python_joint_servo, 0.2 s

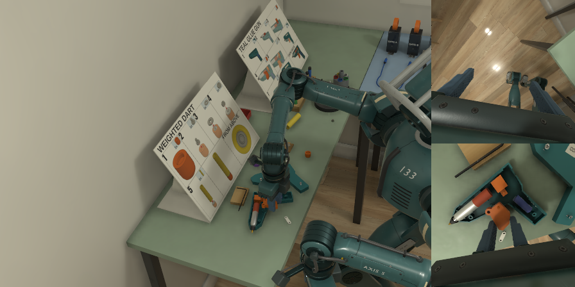R joints 104 34 -101 105 -80 84 -69, 436 -113 859, 0 -1 -100, -66 -75 0, 27. L joints 144 54 -126 90 119 -101 29, 440 346 1043, 0 0 -100, 0 -100 0, 110. Torso joints 262. Base. Camera 637 961 2068, -3 -76 -65, -99 13 -10
right.servo_j([1.811, 0.587, -1.771, 1.830, -1.400, 1.465, -1.201])
right.gripper.move(0.027)
left.servo_j([2.509, 0.948, -2.199, 1.570, 2.070, -1.754, 0.500])
left.gripper.move(0.110)
torso.move(0.262)
base.move(0.000, 0.000, 0.000)

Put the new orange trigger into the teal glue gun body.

right.servo_j([1.794, 0.586, -1.780, 1.832, -1.418, 1.450, -1.197])
right.gripper.move(0.021)
